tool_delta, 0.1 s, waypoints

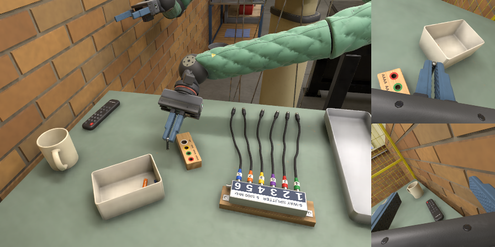R -240 252 986, -67 7 -74, -72 22 66, 110. L -70 423 487, -35 49 -80, -93 -12 33, 7. Camera 513, -4 62 79, 100 6 0

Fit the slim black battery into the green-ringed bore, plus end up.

R500500500500500500500 L489496495501504515498
